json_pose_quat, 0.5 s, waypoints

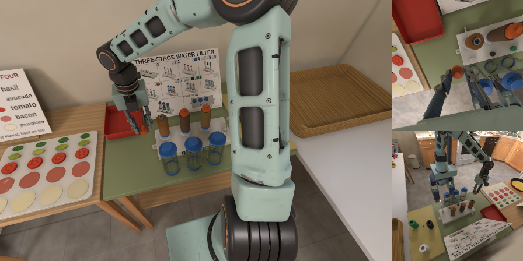R 457 191 197, -1 -1 -100, -1 -100 1, 35. Base. Head -15 52. Camera -8 115 715, 60 -16 -78, -26 -96 0
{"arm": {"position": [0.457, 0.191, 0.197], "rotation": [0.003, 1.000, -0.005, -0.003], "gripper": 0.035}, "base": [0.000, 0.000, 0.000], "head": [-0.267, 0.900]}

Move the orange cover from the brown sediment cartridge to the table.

{"arm": {"position": [0.402, 0.253, 0.081], "rotation": [0.000, 1.000, -0.005, -0.004], "gripper": 0.024}, "head": [-0.266, 0.899]}
